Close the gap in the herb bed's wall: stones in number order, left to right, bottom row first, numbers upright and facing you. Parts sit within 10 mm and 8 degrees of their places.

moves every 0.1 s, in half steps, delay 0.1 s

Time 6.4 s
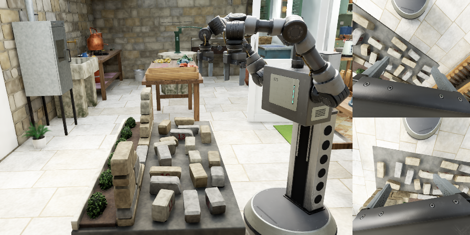C518 R539576668500600500538500407110e581509718 L560567567500600500538500407110e623513576

hold
R500496500 L500496500
R500490500e500490500 L500490500e500490500
R500480500e500478502 L500480500e500478496
R500468500e498468502 L502468500e500466496
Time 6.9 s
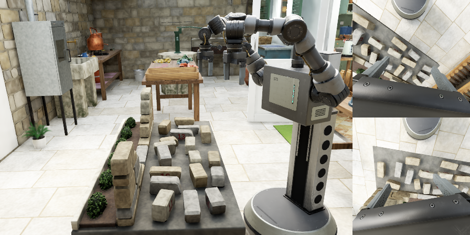C518 R539574668500600500538500407110e581508717 L559566568500600500538500407110e623513576

R502460500e500460500 L502460500e500460500
R502452500e502456498 L500450500e499456510
R500446500e504452494 L500444500e499454516
R500446500e504452496 L500446500e501454510
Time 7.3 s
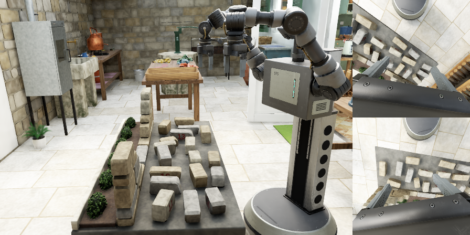C518 R539565668500600500538500407110e581500717 L560557567500600500538500407110e623505577

R500452500e502454500 L500454500e500454502
R500456500e500456500 L500458500e500456498
R500458500e500456500 L500456500e500456500
R500456500e500456500 L500454500e500456500
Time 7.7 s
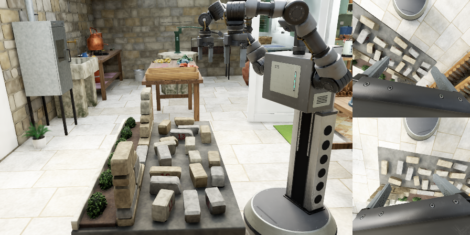C518 R539555668500600500538500407110e581491717 L560547568500600500538500407110e623495578

R502454500e500454500 L500454500e500454500
R502452500e500454500 L500454500e502454498
R500452500e500454498 L500452498e502454498
R500452498e500454500 L500452498e500454500
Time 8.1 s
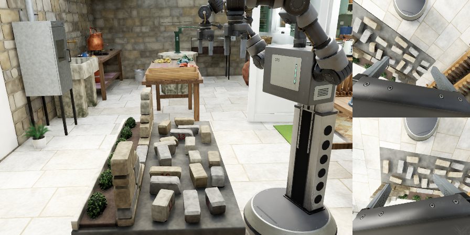C518 R539546668500600500538500407110e582481717 L560538568500600500538500407110e623486578

R500454498e500454500 L500454500e500454500
R500456500e500456500 L500456500e500456500
R500456502e500456500 L500454500e500456500
R500454500e500456500 L500454500e500456500
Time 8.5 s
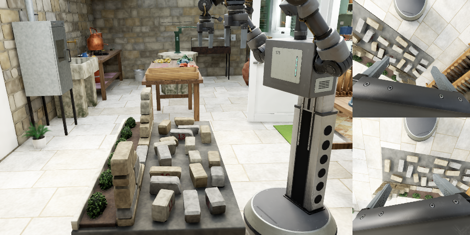C518 R539536668500600500538500407110e581472717 L560528567500600500538500407110e623476578

R500454500e500454500 L500454500e500454500
R502454500e500454500 L502454500e502454500
R502454500e500456500 L502454500e500454500
R500456500e500456500 L500456500e498456500
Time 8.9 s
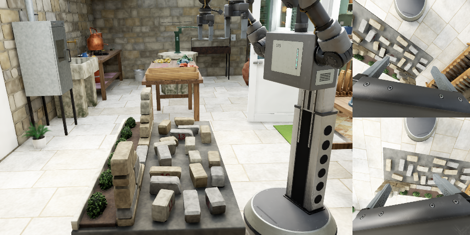C518 R539527668500600500538500407110e581462717 L560519567500600500538500407110e623467578

R500460500e498458502 L500460500e498458496
R500466500e496462506 L500466500e499460488
R500476500e494470506 L500474500e499466484
R500488500e496482504 L500486500e501480490
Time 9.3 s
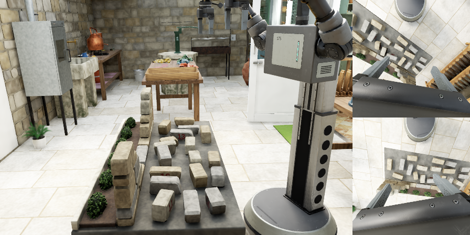C518 R539519668500600500538500407110e581453717 L560511568500600500538500407110e623458577

Le500494498
R500498500
hold
hold
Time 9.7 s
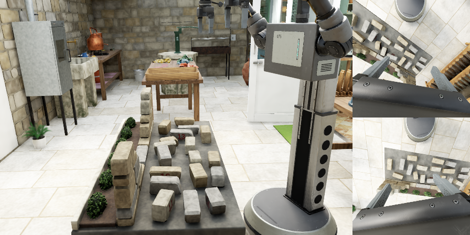C518 R539518668500600500538500408110e580451718 L560510567500600500538500407110e623456576

hold
B500500503
B500500510
B500500521
R500498496 L502500496 B500500533
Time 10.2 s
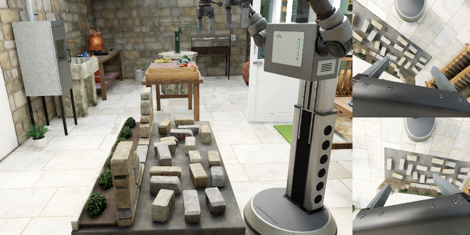C518 R539518668500600500538500408110e580451717 L560510567500600500538500408110e624456575

B500500543
B500500552
B500500560
R502500498 L502500498 B500500567
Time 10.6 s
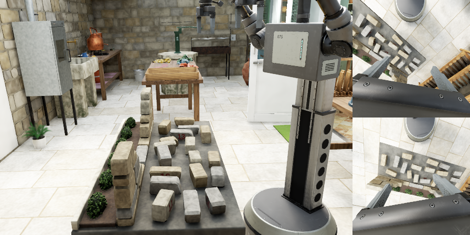C518 R538518653500600500548500412110e573451705 L570510556500600500548500412110e633456569

B500500572
B500500576
R502498498 B500500578
B500500580
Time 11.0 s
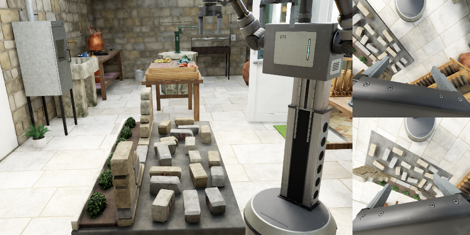C518 R541518622500600500567500426110e563451682 L595510534500600500567500426110e652456563

L504498500 B500500578
B500500576
B500500572
B500500566
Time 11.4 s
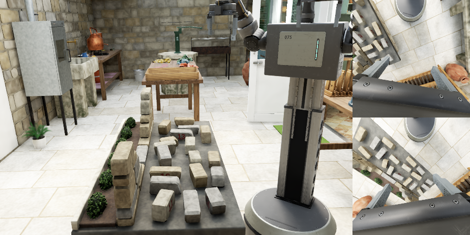C518 R552518591500600500583500444110e559451656 L625510519500600500582500443110e673455560

L498500502 B500500559
B500500550
B500500541
R498500504 L498498502 B500500531
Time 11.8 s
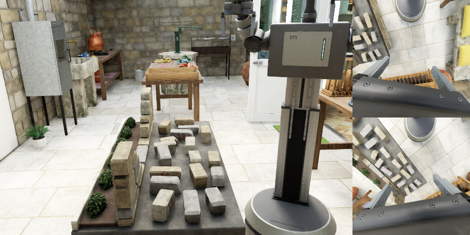C518 R565518571500600500591500459110e560451635 L649510512500600500591500459110e689456562

B500500520
L496498502
R496500504 B504500499
L496500502 B510500494
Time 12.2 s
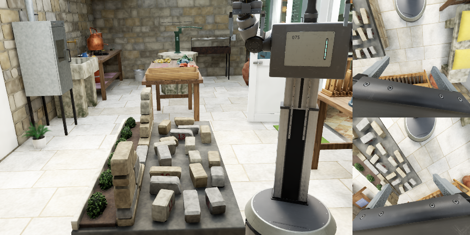C518 R570518564500600500594500466110e562451628 L658510511500600500594500465110e695456564

B519500491
B527500488
B534500484
B541499480
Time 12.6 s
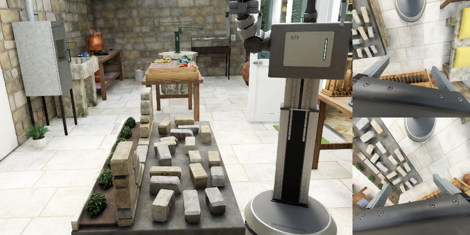C518 R565518561500600500593500463110e558451624 L652509506500600500593500463110e690456556

B548499477
L494500502 B554499476
B558499475
B563498471
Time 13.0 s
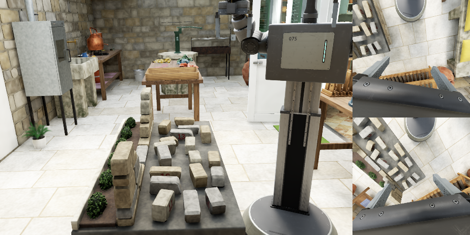C518 R552518549500600500590500457110e549451613 L635510488500600500590500457110e676456537

B566498470
B569498470
R498500502 B571498470
B571498468
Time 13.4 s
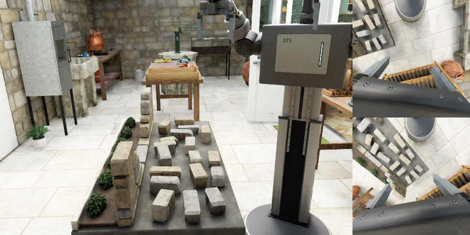C518 R532518533500600500586500450110e535451598 L610510466500600500586500449110e655456511

B570498469
B568498470
B566498470
B563498472
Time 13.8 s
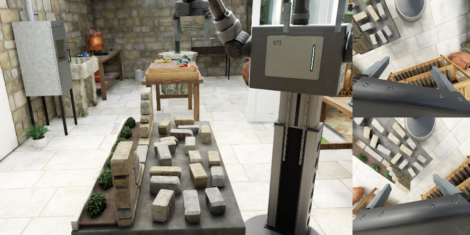C518 R512518521500600500582500442110e519451583 L584510447500600500582500442110e629456485

B558498475
B553499477
B548499479
B542499481
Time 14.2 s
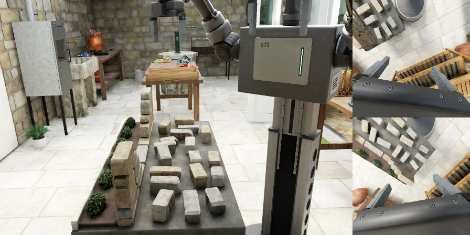C518 R489518509500600500576500435110e504451572 L553510429500600500576500435110e606456465

R504498500 L506498502 B535499484
B527499489
B518499493
B510500496
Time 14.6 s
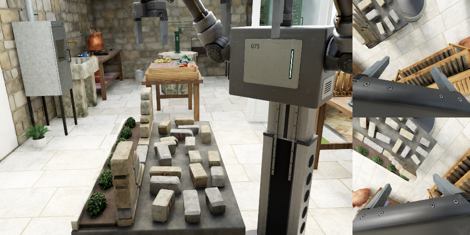C518 R476519503500600500573500431110e495451566 L537510420500600500573500431110e592456454

hold
hold
hold
hold
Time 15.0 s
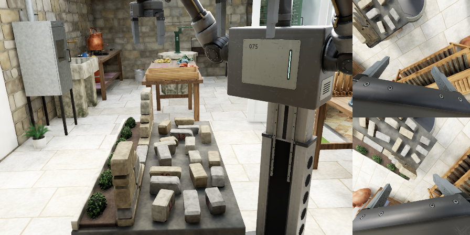C518 R475518503500600500572500431110e493451565 L535510419500600500572500431110e589456452

hold
hold
hold
R502498502
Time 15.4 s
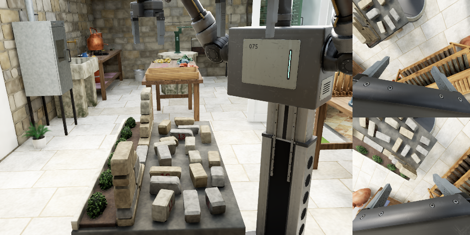C518 R475518503500600500572500431110e493451565 L535510419500600500572500431110e589456452

L502498502
hold
R500502500500500500468
R504518496500490500500
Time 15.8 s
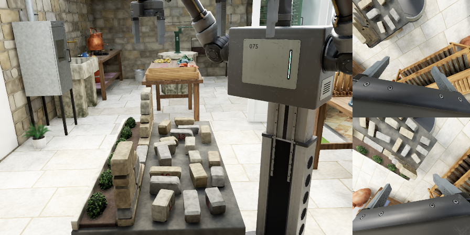C518 R475518503500600500572500431110e493451565 L535510420500600500572500431110e589456452

R510542495500476500500
R520578493500452500500
R527608489500428500500
R531624488500410500500e437554483
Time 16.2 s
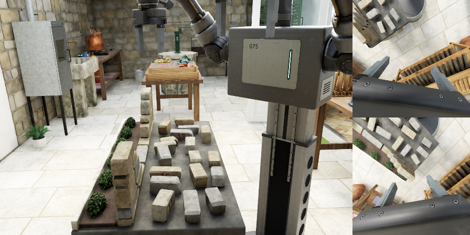C518 R477527502500600500583500444078e488455566 L535510419500600500572500431110e589456453

R531626486500402498500e443556473
R531624486500396498500e454550464
R531616486498394500500e466544458
R531610488498396500500e466550452
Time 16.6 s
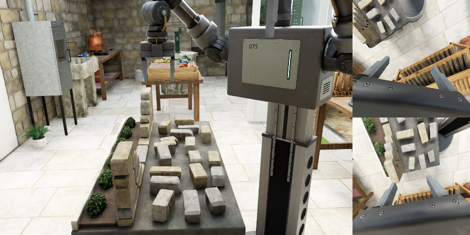C518 R483552499500600501600500509078e477465560 L535510419500600500572500431110e589456453

R529606489500396500500e461566450
R527604489500396500500e467566446
R525604487500394500500e477560441
R525604487500394500500e485556439
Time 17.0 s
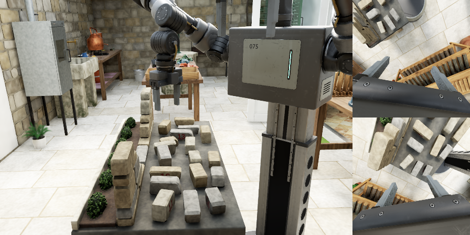C518 R489575497500600500567500574078e470477549 L535510419500600500572500431110e589456453

R527602487500396500500e479574441
R527600489500396500500e477586447
R527602489498396498500e487582445
R527608489498394498500e495578444
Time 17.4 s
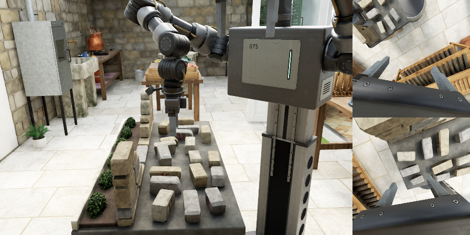C518 R494596494500600501499499600078e466492537 L535510419500600500572500431110e589456453

R527610489498394500500e493598448
R529614487500396502500e492618452
R529618485500396500500e498626458
R531624486500398500500e510624458
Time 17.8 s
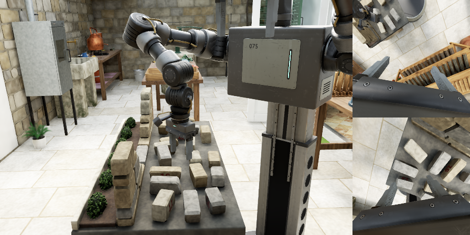C518 R500619492500600500431500573078e465512526 L535510419500600500572500431110e589455452

R533628488498402500500e516622467
R531616490498418500500e521608473
R524596491498438500500e521588481
R516566491498464500500e514566493
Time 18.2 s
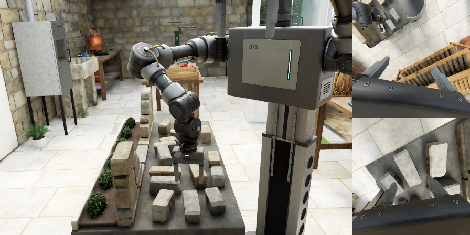C518 R506644489500600501401500514078e468537518 L535510419500600500572500431110e589456453

R510540497e508550502
R504516498e502528506
R500504500500500500500
hold
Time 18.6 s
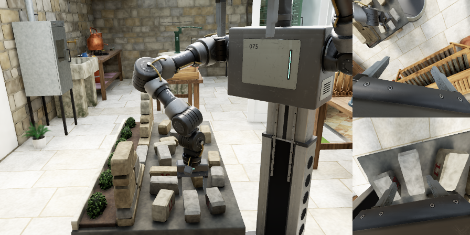C518 R509654488500600500400500498078e470547518 L535510419500600500572500431110e589456453

hold
hold
R498518498
R494534498498500500500
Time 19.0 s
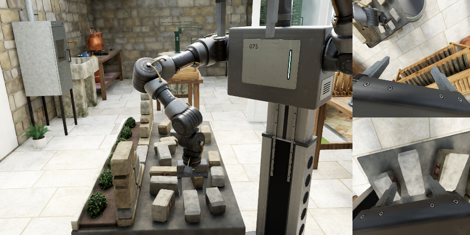C518 R509654488500600500400500497078e470547518 L535510419500600500572500431110e589456453

R494544498
R496542500 L500500500
R500542500
R500542500e510538505
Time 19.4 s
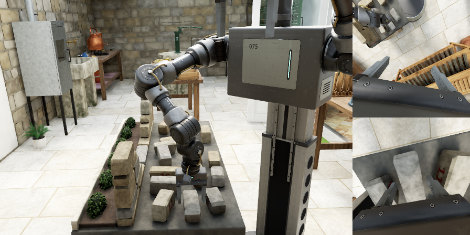C518 R508663488500600500400500497078e471553518 L535510419500600500572500431110e589456453

R500544500e509546511
R500540500500500502466e509544511
R500528500
R500514500
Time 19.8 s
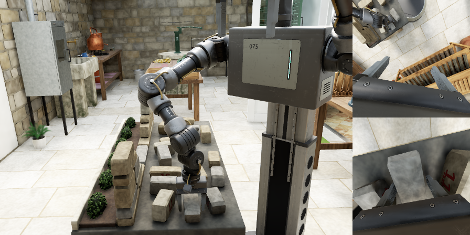C518 R508672488500600500400500497068e473562520 L535510419500600500572500431110e589456452

hold
hold
hold
hold
R502478502
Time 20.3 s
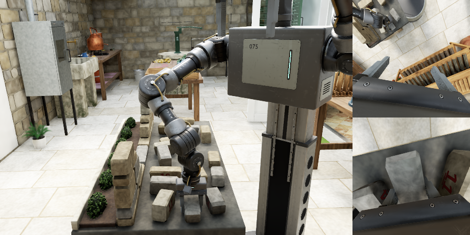C518 R507672488500600500400500497056e474563520 L535510419500600500572500431110e589456453

R500450504
R495416512
R491392528
R485400549
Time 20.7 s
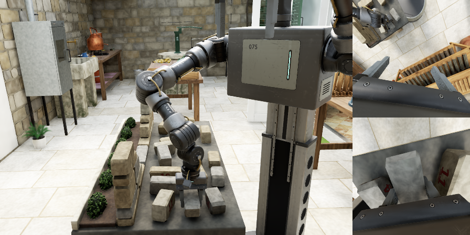C518 R507665489500600500400500497056e471558521 L534510419500600500572500431110e589456453

R478420569
R469442595e450456578
R460456614e447458597
R457474628500502498500e450470620
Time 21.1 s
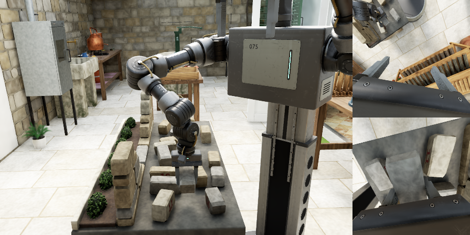C518 R503648502499600499400499497056e461546532 L535510419500600500572500431110e589456453

R459486634e454494646
R457492636e467510669
R453494638
R447496633502502500500e498500690
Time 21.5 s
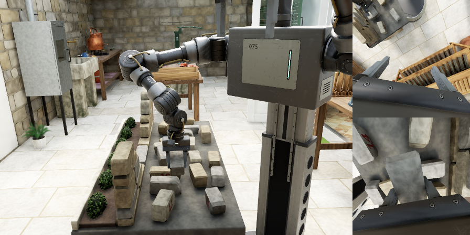C518 R494646529500600499400500498056e452544561 L535510419500600500572500431110e589456452

R441496629e518494693
R430496623e533478684
R418494614500502500500
R405494599
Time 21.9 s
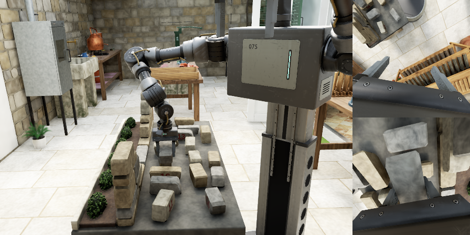C518 R481646555501600500400501499056e454543600 L535510419500600500572500431110e589456452

R393496587
R386506570502502502500
R389520560
R416538542
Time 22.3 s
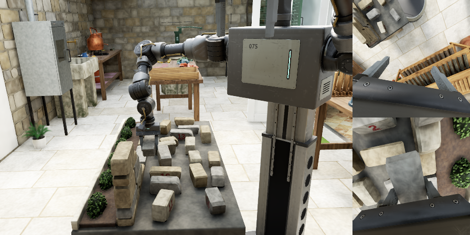C518 R460647574501600500400501500056e463538621 L535510420500600500572500431110e589456452

R449548525
R477540511
R496524502
R504506498
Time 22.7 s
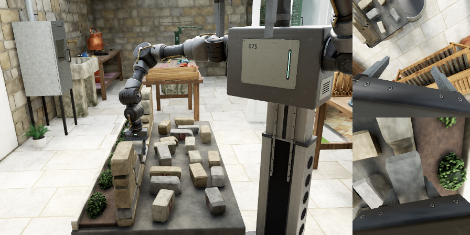C518 R446657580501600500400501500056e462541619 L534510420500600500572500431110e589456452

hold
hold
hold
hold
hold
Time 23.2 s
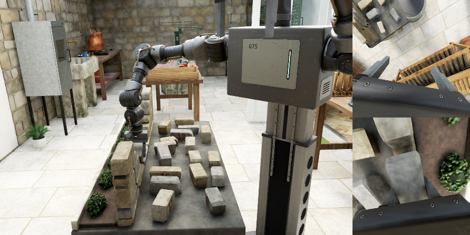C518 R447659580500600500400500500056e461542618 L534510420500600500572500431110e589456452

hold
R504490498
hold
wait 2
R501502490498500500500e493500486
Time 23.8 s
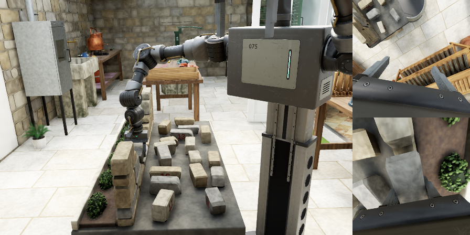C518 R447659580500600500400500500056e461542618 L534510420500600500572500431110e589456452

R501512482
R501516474
R503514476
R501508482
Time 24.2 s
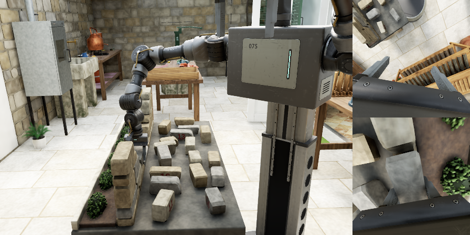C518 R447663577500600499400500500056e460543614 L534510419500600500572500431110e589456452

R502508492500500500520
R502504498
hold
hold
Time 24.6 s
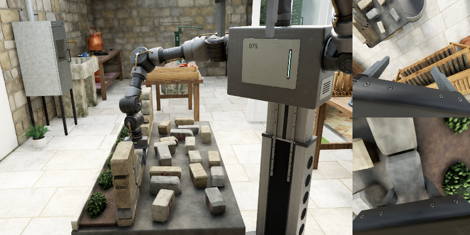C518 R447665575500600499400500500060e459545611 L535510419500600500572500431110e589456452

hold
hold
hold
hold
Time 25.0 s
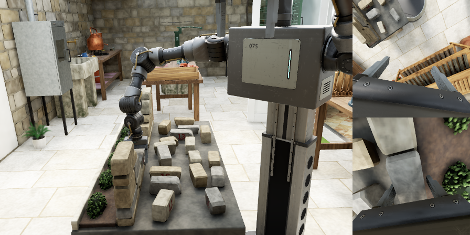C518 R447665575501600499400501500076e459545611 L535510419500600500572500431110e589456452

hold
hold
hold
hold
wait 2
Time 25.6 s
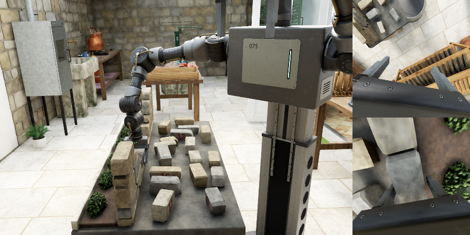C518 R447665575500600499400500500076e459545611 L535510419500600500572500431110e589456452

R500500500
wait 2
R500482500
R500460500
R500432500
R502416500502500502503
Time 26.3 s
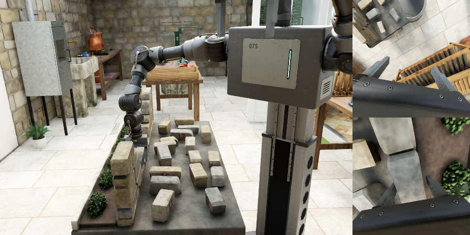C518 R447661575500600499400500500076e459543613 L535510419500600500572500431110e589456452

R502418500
R502436502
R500458500
R500476500
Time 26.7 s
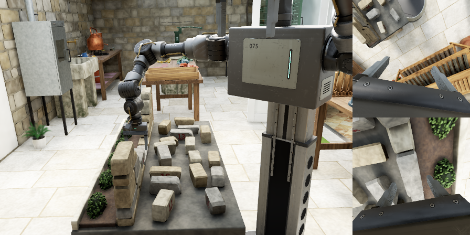C518 R447647575499600500400499500079e462537620 L535510419500600500572500431110e589456452

hold
R500496500
hold
hold
